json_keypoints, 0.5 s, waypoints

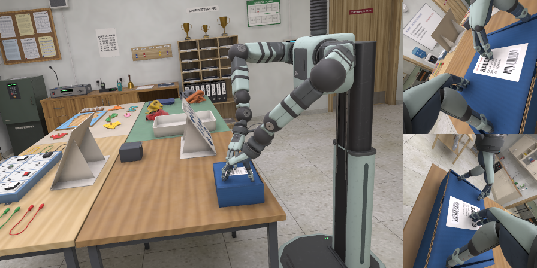R 427 102 871, -3 -4 -100, 61 79 -5, 81, tips 13 -11 103, 18 89 104, 3 91 105, -11 90 102. L 457 245 866, 3 0 -100, -89 45 -3, 81, tips 13 10 103, 18 -88 105, 4 -90 104, -10 -90 102. Base. Camera 628 1325 1355, -5 -96 -27, -99 7 -10
{"right": {"points": [430.4, 106.8, 990.4, 396.4, 62.3, 873.0, 458.1, 141.7, 868.2], "thumb": [12.7, -10.9, 103.1], "index": [17.9, 89.0, 104.2], "middle": [2.9, 91.1, 105.1], "ring": [-10.8, 89.7, 101.9]}, "left": {"points": [453.0, 245.4, 986.3, 412.0, 267.9, 864.9, 502.0, 222.9, 867.9], "thumb": [12.8, 10.4, 103.3], "index": [17.9, -88.3, 104.5], "middle": [3.6, -89.6, 104.5], "ring": [-10.4, -90.0, 102.0]}, "base": [0.0, 0.0, 0.000]}

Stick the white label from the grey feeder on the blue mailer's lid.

{"right": {"points": [384.0, 109.0, 989.5, 349.5, 64.2, 872.4, 410.8, 143.3, 867.0], "thumb": [12.8, -11.0, 103.4], "index": [18.3, 88.7, 104.8], "middle": [3.9, 89.2, 105.1]}, "left": {"points": [454.1, 244.9, 982.5, 411.1, 268.0, 861.9, 500.9, 222.7, 863.1], "thumb": [12.3, 10.2, 103.6], "index": [17.9, -89.7, 104.4], "middle": [4.3, -92.6, 104.6], "ring": [-10.3, -89.7, 101.7]}}
